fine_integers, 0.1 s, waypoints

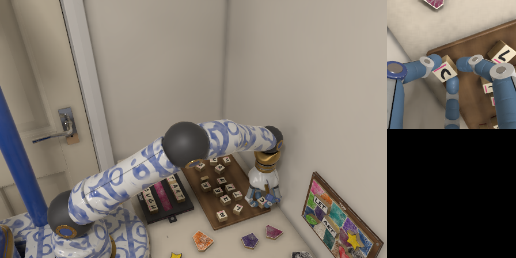R 592 74 40, 0 0 -100, -72 69 0, 23, tips 0 -23 146, 14 8 144, -17 12 146. Camera 203 -620 934, 19 76 -62, 97 -25 -1
59156,7386,3978,12378,-28842,54,2334,0,-2279,14636,1387,778,14419,-1671,1157,14612

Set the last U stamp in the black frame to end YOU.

58970,7446,5099,12393,-28809,156,967,0,-1902,14512,1361,750,14403,-1371,664,14417
